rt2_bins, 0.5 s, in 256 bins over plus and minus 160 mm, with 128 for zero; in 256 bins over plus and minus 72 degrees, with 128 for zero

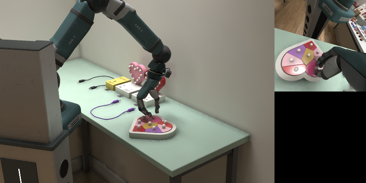R 322 -326 57, 1 -33 -94, -40 86 -30, 15, tips 15 32 124, 24 61 125, 7 62 125. Base. Camera -1164 -742 775, 88 28 -38, 29 -96 -3

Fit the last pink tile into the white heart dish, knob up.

0 128 128 184 128 128 128 77 128 111 128 128 145 128 128 145 128 128 128 128
